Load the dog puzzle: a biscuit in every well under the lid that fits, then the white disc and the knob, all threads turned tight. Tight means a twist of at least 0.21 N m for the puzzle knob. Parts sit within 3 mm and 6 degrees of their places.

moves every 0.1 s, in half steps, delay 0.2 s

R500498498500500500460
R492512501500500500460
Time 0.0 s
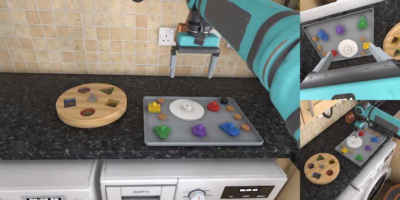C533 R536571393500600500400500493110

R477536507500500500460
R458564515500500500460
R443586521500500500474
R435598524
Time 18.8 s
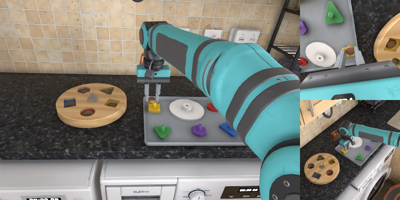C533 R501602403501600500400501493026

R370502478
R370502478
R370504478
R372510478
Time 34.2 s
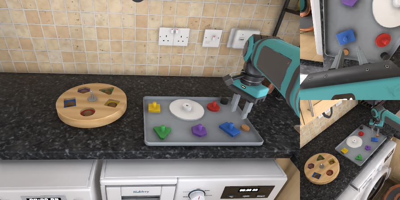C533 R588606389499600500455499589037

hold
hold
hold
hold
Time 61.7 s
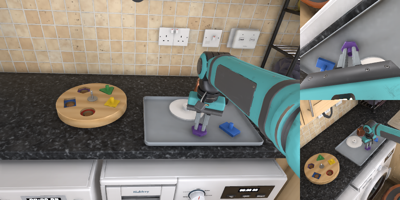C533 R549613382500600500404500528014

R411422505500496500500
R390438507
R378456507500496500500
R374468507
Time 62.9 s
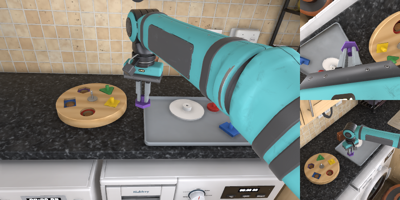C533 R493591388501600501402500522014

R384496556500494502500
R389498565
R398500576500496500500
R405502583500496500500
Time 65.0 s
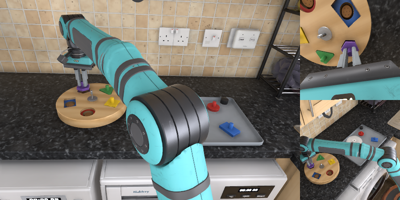C533 R435605432500600500401500513014

R502510498
R502510498
R502510498
R502510498
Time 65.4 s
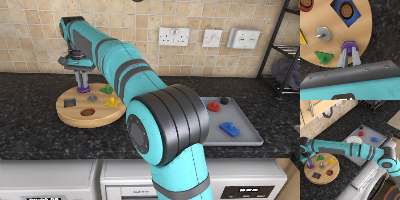C533 R435607433500600500401500513014

R502508498
hold
hold
hold
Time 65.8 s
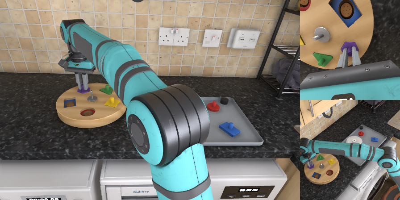C533 R435609433500600500401500513014

R502498498500500500519
hold
hold
hold
R504478499
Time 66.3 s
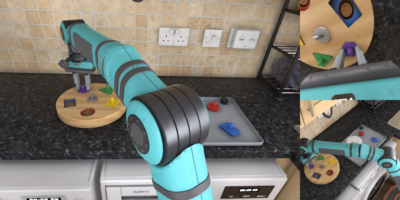C533 R435610433500600500401500513033

R506450497
R533436494
R576448491
R614470488
R633486486
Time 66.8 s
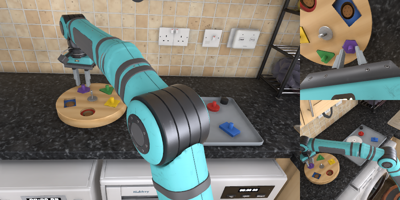C533 R438602432500600500401500513033

R637494485
R639498485
R639500485
R637500485
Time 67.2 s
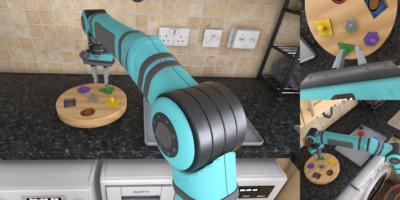C533 R464600430499600500401500513033

R637500485
R637500485
R639500485
R639500485
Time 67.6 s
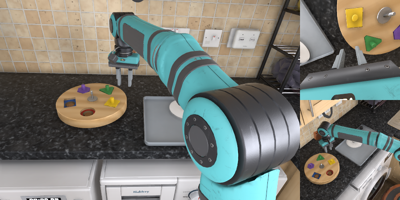C533 R485601428499600500401499513033

R639500485
R637500485
R637500485
R637502485
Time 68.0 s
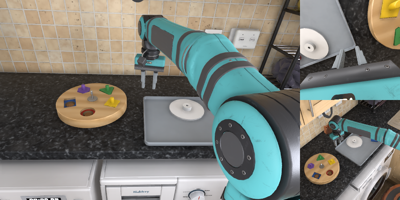C533 R510601426499600500401499513033

R637500485
R637502485
R635500484
R635502484
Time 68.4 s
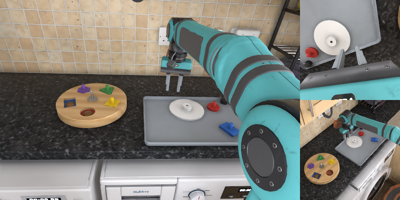C533 R534602423499600500401499513033

R633504486
R631508486
R610514487
R580524490
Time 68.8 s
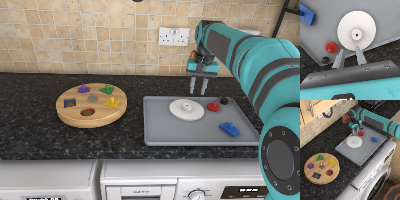C533 R558603421499600500401499513033

R545524493
R519516496
R504504499
hold
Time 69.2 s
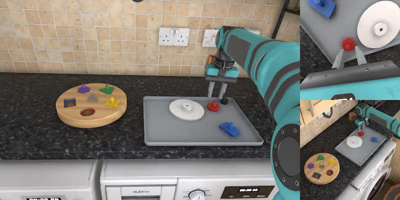C533 R572607420499600500401499513033

hold
hold
hold
R496498498
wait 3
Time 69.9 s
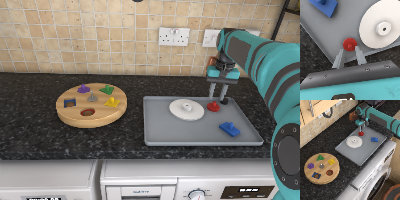C533 R572607420500600500401500513033

R500518498
R500536498
R500546498
R498538498
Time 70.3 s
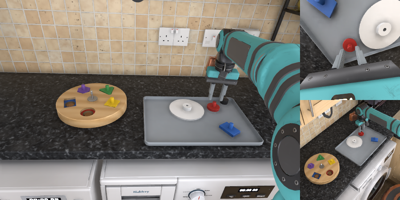C533 R572610420500600500401500513033

R498522498
hold
hold
hold
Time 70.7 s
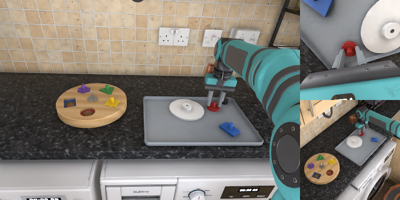C533 R572616420500600500401500513033

R498498498502500500477
hold
hold
R500498498500500500494
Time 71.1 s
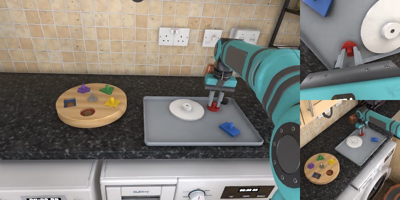C533 R572616420500600500401500513014

R500482500
R500452498
R479428493
R445420485
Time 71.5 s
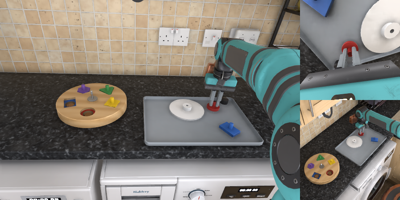C533 R572611420500600500401500513014

R410432481
R388450476
R378464475
R374476472
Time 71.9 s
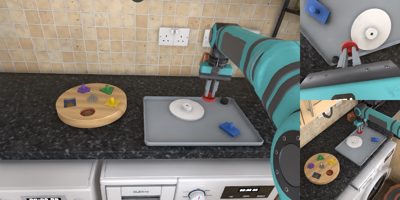C533 R557600417500600500401500513014

R372482472
R370486472
R372488472
R372490472
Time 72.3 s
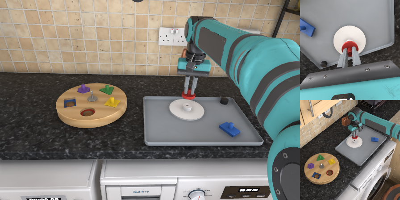C533 R537598413500600500401500513014

R372492472
R372494472
R372496472
R372496474
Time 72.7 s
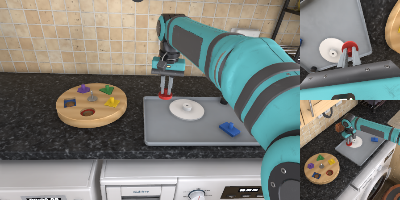C533 R514596408500600500401500513014

R372496474
R372498474
R372500472
R372502472
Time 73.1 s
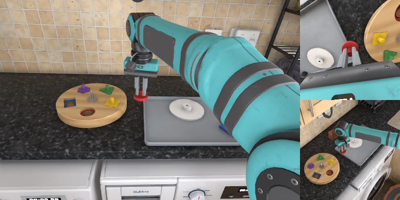C533 R491596403500600500401500513014

R374502472
R374506472
R378512473
R384518474
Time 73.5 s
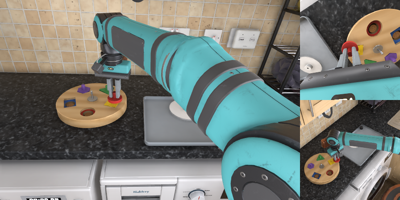C533 R465597398500600500401500513014

R406528480
R439538486
R471536492
hold
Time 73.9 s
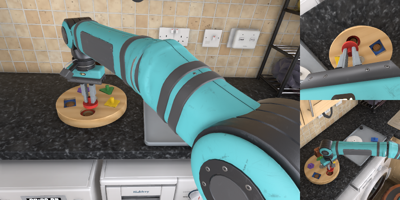C533 R450602395500600500401500513014

hold
hold
hold
hold
hold
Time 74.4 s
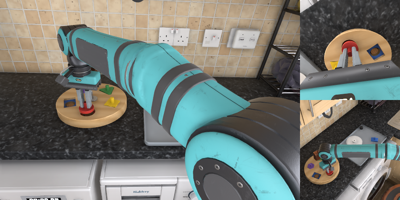C533 R449605395500600500401500513014

R504496499
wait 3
R502498498
R502502498
R504506499
R504508499
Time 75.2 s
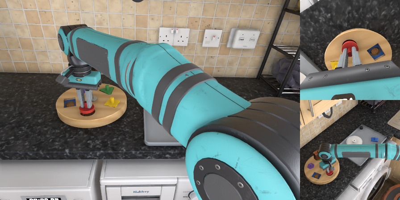C533 R449605395500600500401500513014

R502510498
R502510498
R502512498
R502510498
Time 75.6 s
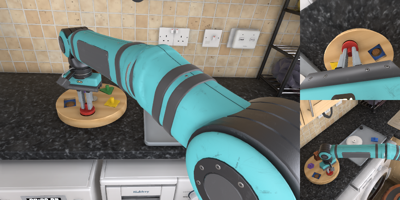C533 R449608395500600500401500513014

R502508498
hold
hold
hold
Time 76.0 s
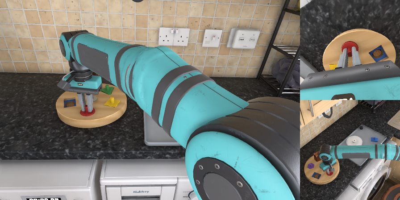C533 R449609395500600500401500513014

R502496498500500500519
hold
hold
hold
R502490498
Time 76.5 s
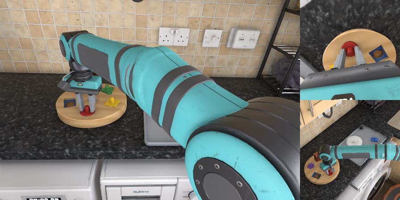C533 R449609395500600500401500513033

R502464498
R512440497
R549436494
R592448491
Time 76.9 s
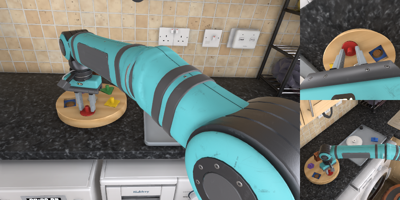C533 R449606395500600500401500513033

R622466489
R630478488
R632488488
R632492490
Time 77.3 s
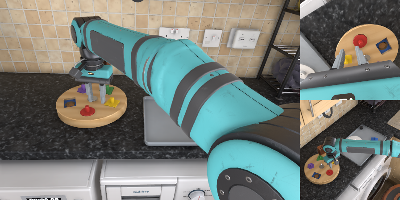C533 R465598394499600500401499513033

R632494490
R632496488
R632498488
R632496488
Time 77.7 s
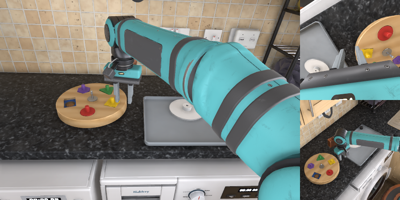C533 R488597392499600500401499513033

R632498488
R632498488
R632500488
R632500490
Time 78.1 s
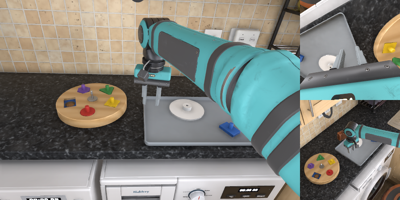C533 R514597390499600500401499513033

R632502490
R632502490
R632504488
R632508488
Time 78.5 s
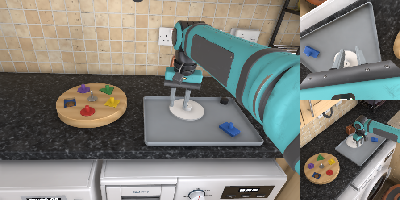C533 R538597389499600500401499513033

R632510488
R630514490
R624520489
R612528492
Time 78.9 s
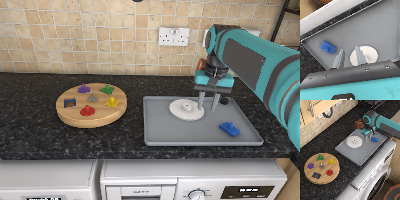C533 R558599387499600500401499513033

R582536492
R549538496
R521528496
hold
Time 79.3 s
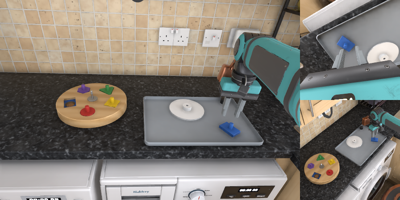C533 R577604386499600500401499513033

hold
hold
hold
hold
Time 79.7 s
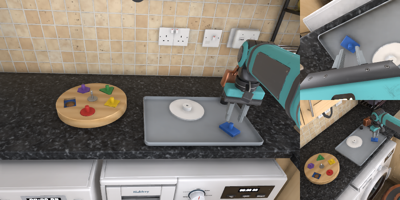C533 R578607386500600500401500513033

R498498500
R496498500
hold
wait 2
R500518498
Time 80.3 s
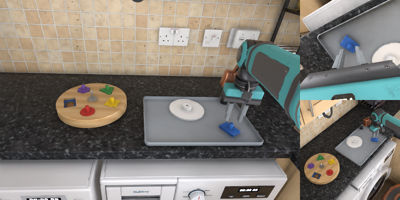C533 R578607386500600500401500513033

R500538498
R500546498
R498540498
R498522498
R498510498
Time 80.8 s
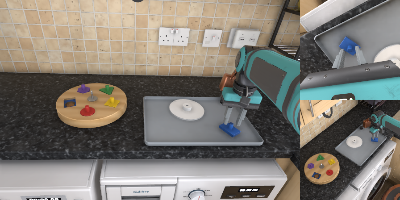C533 R578614386500600500401500513033

hold
hold
hold
R500498498500500500477
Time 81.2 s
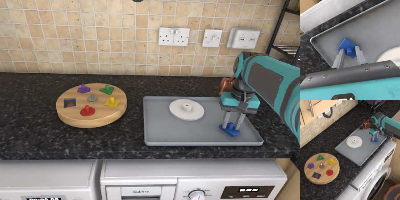C533 R578616386500600500401500513033

hold
hold
R498496498500500500494
R498480498
R498450498
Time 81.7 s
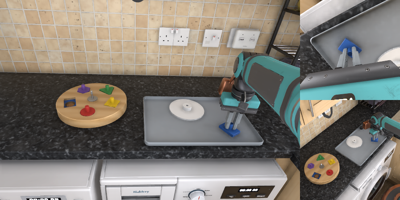C533 R578616386500600500401500513014

R482422500
R451408502500502500500
R415416506500504500500
R388432508500506500500
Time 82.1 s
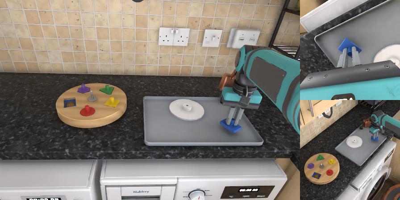C533 R575605386500600500401500513014

R374450509
R370464510500504500500
R368472510500506502500
R366478510500506502500
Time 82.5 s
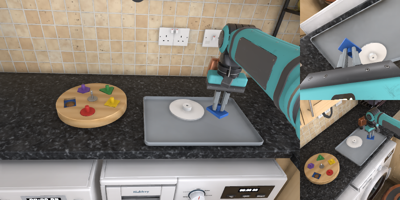C533 R557596388501600500401501516014

R364482509500506502500
R364486511502506502500
R363490513502506502500
R363490513500506502500
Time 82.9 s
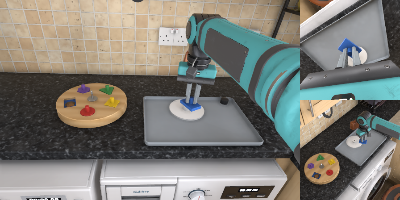C533 R533592389501600500402501519014

R363492515500506502500
R365494518500506502500
R367496518500506502500
R367498520500506502500
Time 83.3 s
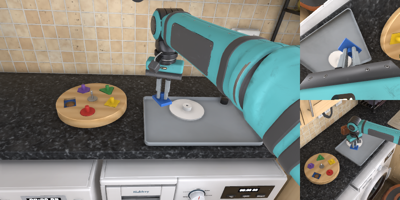C533 R509590392500600500403500523014

R366498524500506500500
R366500526500506500500
R366502526500506502500
R368502528500506502500
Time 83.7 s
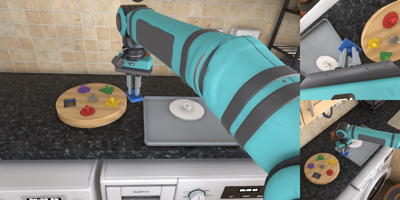C533 R485590396501600500404501526014

R370504528500506502500
R369508530
R372514529500504502500
R372518529500506502500
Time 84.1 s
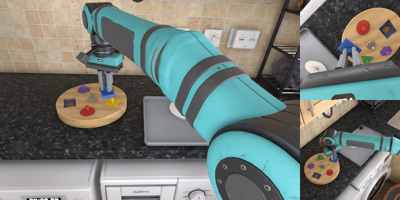C533 R461591401501600500405501530014

R378528527
R386540524502506502500
R411552517
R446556510
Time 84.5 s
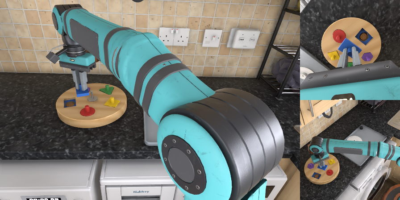C533 R438595407500600500405501533014

R477544503500502500500
R496524500
hold
hold
